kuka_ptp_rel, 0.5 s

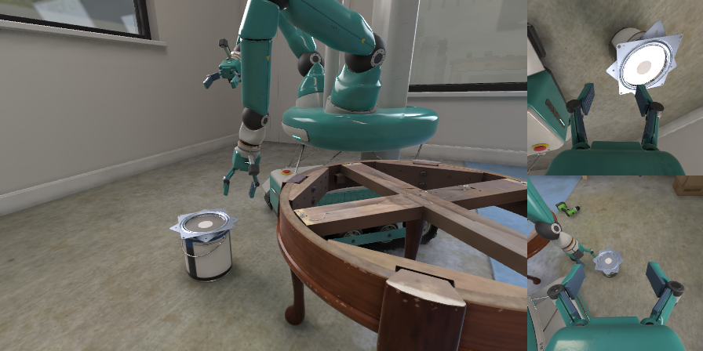R joints 0 19 140 112 31 12, 455 -53 570, 50 70 -52, 82 -57 1, 96. L joints 13 58 124 24 -18 51, 436 184 264, 23 -16 -96, 97 2 23, 67. Torso joints 123. Camera 520 935 566, -20 -93 -32, -97 22 -3

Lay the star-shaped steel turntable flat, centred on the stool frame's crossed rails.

L: PTP_REL {A1 0.15, A2 0.74, A3 -0.61, A4 -0.29, A5 -0.13, A6 0.14}
